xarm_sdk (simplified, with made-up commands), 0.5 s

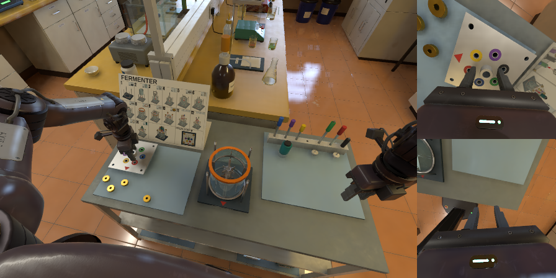R 431 -279 272, 0 0 -100, 36 -93 0, 34. L 500 488 43, 0 0 -100, 89 46 0, 49. Base. Camera 129 23 750, 60 18 -78, 29 -96 0
right.set_servo_cartesian([430.7, -278.8, 271.9, 179.8, -0.1, 20.9])
right.set_gripper_position(266)
left.set_servo_cartesian([499.5, 488.0, 43.5, -179.9, -0.2, 117.2])
left.set_gripper_position(377)
base.move(0.0, 0.0, 0.0)

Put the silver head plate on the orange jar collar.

right.set_servo_cartesian([430.6, -278.7, 272.0, 179.8, -0.1, 20.9])
left.set_servo_cartesian([499.4, 487.6, 44.2, -179.9, -0.2, 117.2])
left.set_gripper_position(0)
